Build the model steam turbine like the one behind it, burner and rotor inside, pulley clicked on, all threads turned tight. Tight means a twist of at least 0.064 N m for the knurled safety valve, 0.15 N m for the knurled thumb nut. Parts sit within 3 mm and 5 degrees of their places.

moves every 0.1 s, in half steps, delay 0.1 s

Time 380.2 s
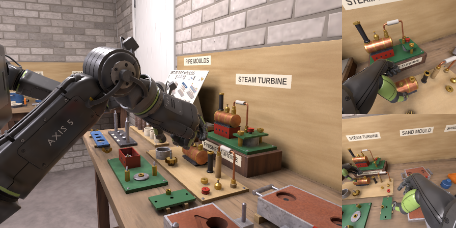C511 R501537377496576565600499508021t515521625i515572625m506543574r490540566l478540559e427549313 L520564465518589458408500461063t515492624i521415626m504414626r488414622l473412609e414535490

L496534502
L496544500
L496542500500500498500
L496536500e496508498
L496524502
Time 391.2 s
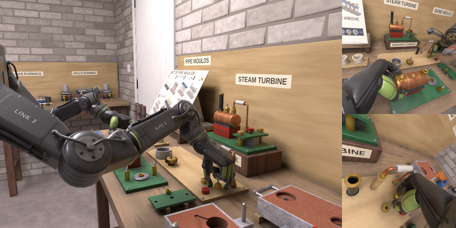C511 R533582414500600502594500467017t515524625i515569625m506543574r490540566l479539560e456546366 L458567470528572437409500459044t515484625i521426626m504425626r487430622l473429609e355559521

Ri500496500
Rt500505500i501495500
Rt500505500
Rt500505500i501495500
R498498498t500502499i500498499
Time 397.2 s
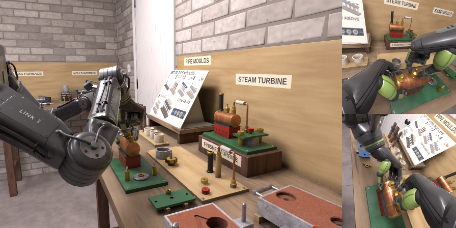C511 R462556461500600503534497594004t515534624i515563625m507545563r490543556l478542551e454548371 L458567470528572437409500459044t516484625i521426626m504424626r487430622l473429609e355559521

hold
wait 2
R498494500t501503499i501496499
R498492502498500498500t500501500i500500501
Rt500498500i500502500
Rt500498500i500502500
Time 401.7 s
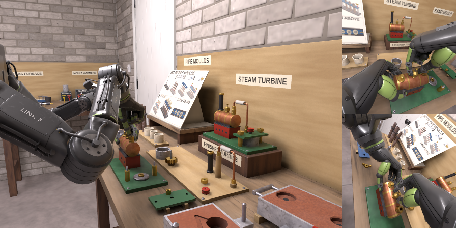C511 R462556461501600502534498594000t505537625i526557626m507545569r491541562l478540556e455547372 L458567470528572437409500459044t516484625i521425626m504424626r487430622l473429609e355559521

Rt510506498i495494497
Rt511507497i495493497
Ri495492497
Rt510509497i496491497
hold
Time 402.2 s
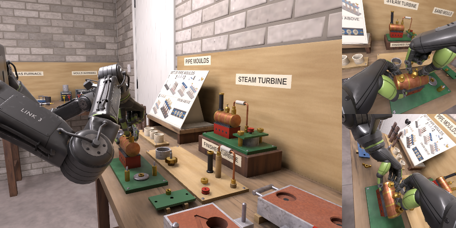C511 R462556461501600502534498594004t511534624i519561626m507545570r491541562l478540556e455547372 L458567470528572437409500459044t515484625i521425626m504424626r487430622l473429609e355559521

Rt503499500i498501500
Rt502496500i499504500
Ri500505500
Rt497497500i504503500
Rt490501500i509500500
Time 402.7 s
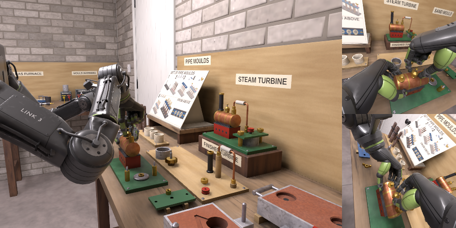C511 R461556461501600502534498594011t516530625i515565626m507545570r491541562l478540556e455547372 L458567470528572437409500459044t515484625i521425626m504424626r487430622l473429609e355559521

Rt486505500i512495500
Rt488507500i511494500
Rt495508499i504493499
Rt503509499i498491498
Rt508510498i494490497
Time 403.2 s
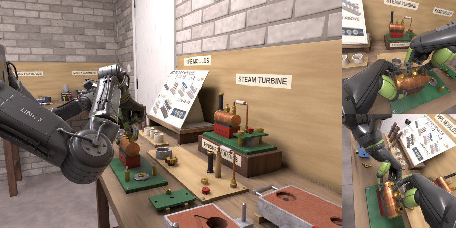C511 R461556461501600502534498594002t501535625i529560626m507545570r491541562l478540556e455547372 L458567470528572437409500459044t515484625i521425626m504424626r487430622l473429609e355559521

Rt509506499i495493498
Rt509505499
Ri497494498
Rt509506499i496494498
Rt509506498i495494497
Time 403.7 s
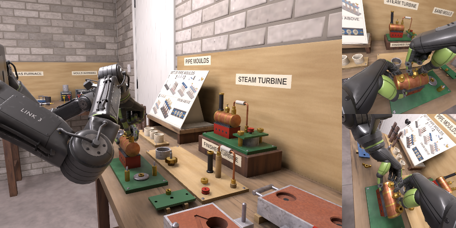C511 R462556461501600502534498594000t505537624i525558625m507545570r491541562l478540556e455547372 L458567470528572437409500459044t515484625i521425626m504424626r487430622l473429609e355559521

Rt510507498i495493497
Rt510508497i495492497
Rt510509497i496492497
Rt509510497i497491497
Rt505500500i498500500
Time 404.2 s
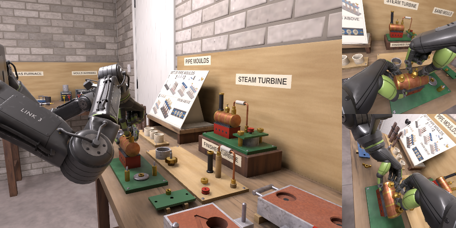C511 R462556461501600502534498594005t512533625i518561626m507545570r491541562l478540556e455547372 L458567470528572437409500459044t515484625i521425626m504424626r487430622l473429609e355559521

Rt503497500i499503500
Rt502496500i499504500 Lm499505499
Rt499497499i502503499
Rt493499500i507501500
Rt488503500i512497500
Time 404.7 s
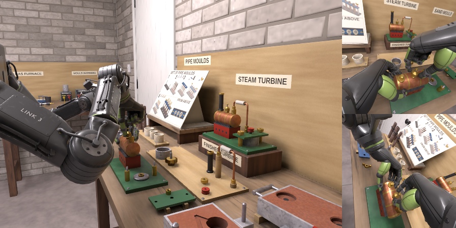C511 R461556461501600502534498594011t516529624i516565626m507545570r491541562l478540556e455547372 L458567470528572437409500459044t515484625i521425626m503424626r487430622l473429609e355559521

Rt487506500i512494500
Rt492508500i507493500
Rt500509499i500492499
Rt506510499i495490498
Rt508509498i494490497
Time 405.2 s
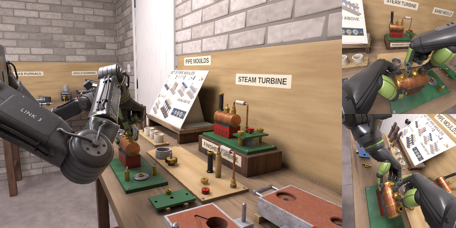C511 R461556461501600502534498594000t502537625i529558626m507545570r491541562l478540556e455547372 L458567470528572437409500459044t515484625i521426626m503424626r487431622l473429609e355559521

Rt509505499i496494498
Ri496494498
Rt509505499
Rt509506498i495494497
Rt510507498i495494497
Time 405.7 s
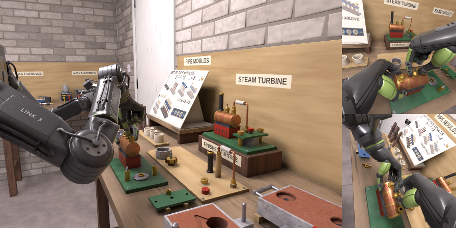C511 R462556461501600502534498594000t506536624i525558626m507545570r491541562l478540556e455547372 L458567470528572437409500459044t515484625i521426626m503424626r487430622l473429609e355559521

Rt510508498i495493497
Rt509509497i495492497
Rt508510497
hold
Rt503498500i499502500
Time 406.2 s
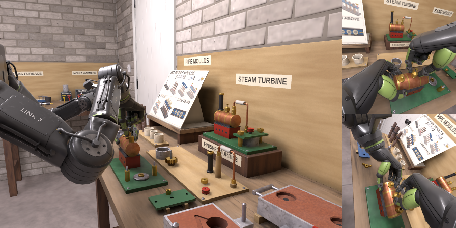C511 R462556461501600502534498594005t514533625i516561626m507545570r491541562l478540556e455547372 L458567470528572437409500459044t515484625i521426626m503424626r487430622l473429609e355559521

Rt502495500i499505500
Rt500496500i500505500
Rt495498500i504502500
Rt489502500i510499500
Rt487505500i513495500
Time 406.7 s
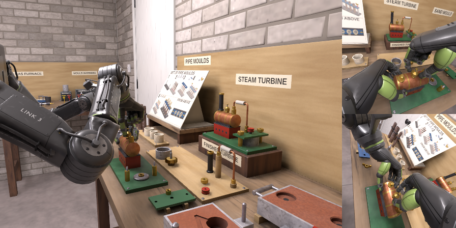C511 R461556461501600502534498594011t513529625i518566626m507545570r491541562l478540556e455547372 L458567470528572437409500459044t515484625i521426626m503424626r487430622l473429609e355559521

Rt490507499i510493499
Rt497508499i503492499
Rt504509499i497491498
Rt508510499i494490498 Li500508498
Rt509506500i496493499
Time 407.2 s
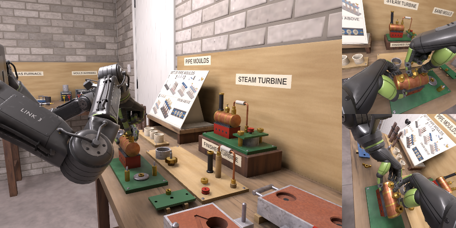C511 R461556461501600502534498594000t503538624i528557625m507545570r491541562l478540556e455547372 L458567470528572437409500459044t515484625i521426626m503424626r487430622l473429609e355559521

Ri496494498
Rt509505499
Rt509506498i495494497
Rt510507497i495494497
Rt510507497i494494497
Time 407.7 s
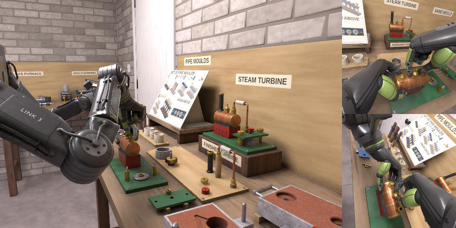C511 R461556461501600502534498594001t507536625i524559626m507545570r491541562l478540556e455547372 L458567470528572437409500459044t515484625i521426625m503424626r487431622l473429609e355559521

Rt510508497i495492497
Rt509509497i496491497
R498498498i498491497
Rt503500500i498501500
Rt502497500i499504500
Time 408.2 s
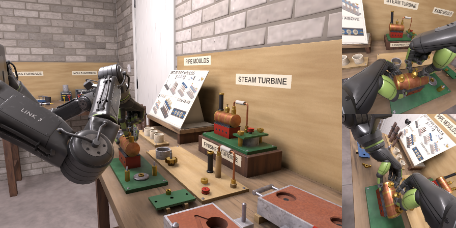C511 R462556461501600502534498594005t515533625i516562626m507545570r491541562l478540556e455547372 L458567470528572437409500459044t515484625i521426625m503424626r487431622l473429609e355559521

Rt501496500i499505500
Rt497497500i502503500
Rt492499500i508500500
Rt487504500i512496500
Rt488507500i512494500
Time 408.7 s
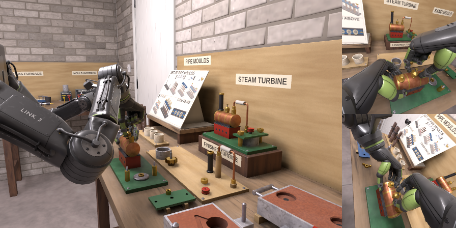C511 R462556461501600502534498594011t513529625i519566626m507545570r491541562l478540556e455547372 L458567470528572437409500459044t515484625i521426625m503424626r487431622l473429609e355559521

Rt494508499i506493499
Rt501509499i499492498
Rt507510499i495490498
Rt508509499i494491498
Rt509505499i496494498
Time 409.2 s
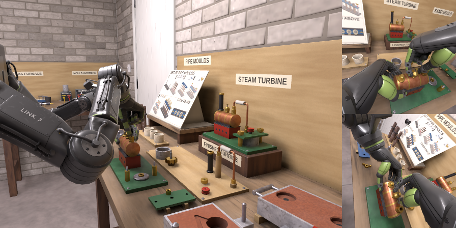C511 R462556461501600502534498594000t504538624i527557625m507545570r491541562l478540556e455547372 L458567470528572437409500459044t515484625i521426625m503424626r487431622l473429609e355559521

Ri496494498
Rt509505498i496494497
Rt509506498i495494497
Rt510507498i495494497
Rt510508498i495493497
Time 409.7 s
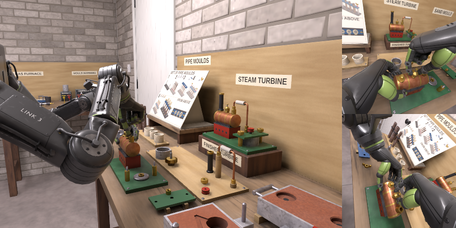C511 R462556461501600502534498594002t507535624i522559626m507545570r491541562l478540556e455547372 L458567470528572437409500459044t515484625i521426625m503424626r487431622l473429609e355559521

Rt510509497i495492497
Rt509509497
Rt508510497 Lt499486498m501505499r500501500
Rt503498500i499502500
Rt502495500i499505500
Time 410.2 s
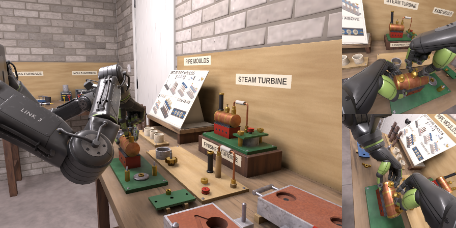C511 R462556461501600502534498594005t515533625i515562625m507545570r491541562l478540556e455547372 L458567470528572437409500459044t515484625i521426625m503424626r487431622l473429609e355559521

Rt500496500i501504500
Rt495498500i506502500
Rt489502500i511498500
Rt486506500i512494500
Rt490507500i508493500
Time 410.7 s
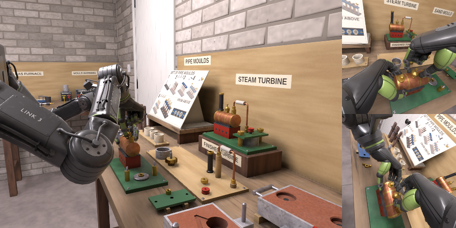C511 R461556461501600502534498594011t511529625i521566626m507545570r491541562l478540556e455547372 L458567470528572437409500459044t515484625i521426625m504424626r487430622l473429609e355559521

Rt498508499i502492499
Rt506510499i497491498
Rt509510498i495490497
Rt509506499i496494498
Ri496494498
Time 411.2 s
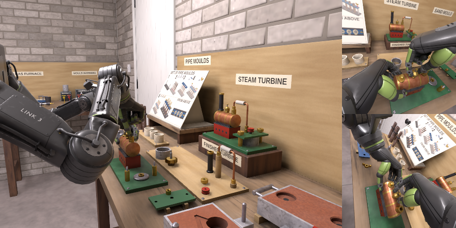C511 R462556461501600502534498594000t504539624i527556625m507545570r491541562l478540556e455547372 L458567470528572437409500459044t515484625i521426625m504424626r487430622l473429609e355559521

Rt509505499i496495498
Rt509505498i495494497
Rt510506498i495494497
Rt510507497i495493497
Rt509508497i495492497
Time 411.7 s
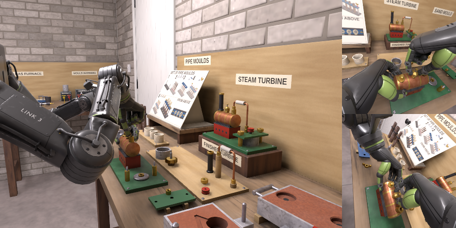C511 R462556461501600502534498594002t508535624i523559625m507545570r491541562l478540556e455547372 L458567470528572437409500459044t515484625i521426625m504424626r487430622l473429609e355559521

Rt509509497i496492497
Rt507510497
Rt503499500i498502500
Rt501496500i498505500
Rt500496500i499505500
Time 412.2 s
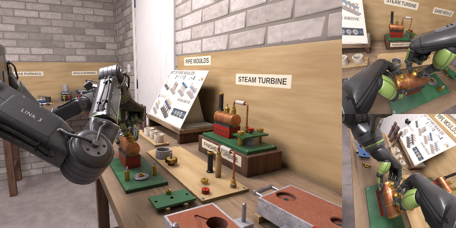C511 R462556461501600502534498594006t516533625i516562625m507545570r491541562l478540556e455548372 L458567470528572437409500459044t515484625i521426625m504424626r487430622l473429609e355559521

Rt496497500i504503500
Rt490501500i509499500
Rt487505500i513495500
Rt488507500i511493500
Rt495508499i504493499
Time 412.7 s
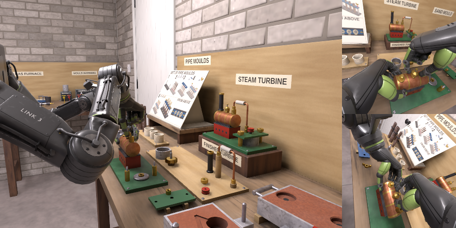C511 R462556461501600502534498594009t507530625i524564626m507545570r491541562l478540556e455547372 L458567470528572437409500459044t515484625i521426625m504424626r487430622l473429609e355559521

Rt503509499i498492499
Rt508510499i494490498
Rt509506500
Rt509505499i496494498
hold
